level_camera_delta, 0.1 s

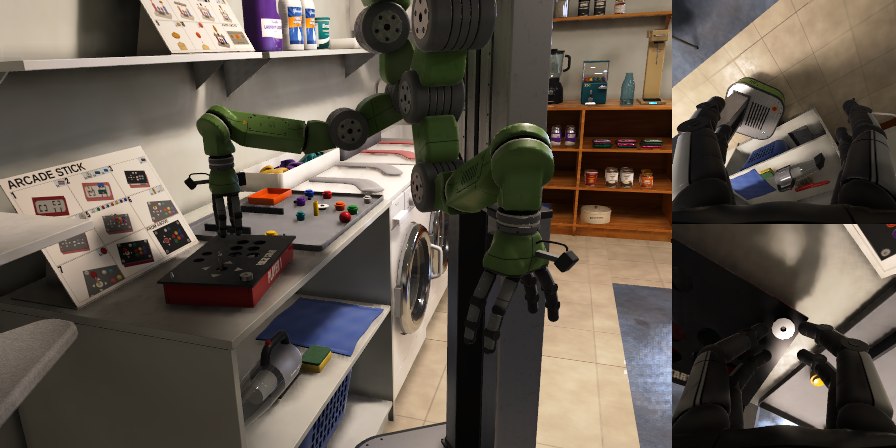R -284 401 1317, 0 100 0, -34 0 94, 33, tips 18 -25 147, 18 24 146, -18 24 147, -18 -24 147. L 247 401 759, 0 100 0, -81 0 -58, 126, tips 18 74 147, 18 -74 147, -18 -74 147, -18 74 147. Base. Camera 477, -1 29 96, 100 5 0

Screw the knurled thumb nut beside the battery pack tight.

R500502500500500500499t500500499i500501500m500499500r500500499 L500500500 B500500500
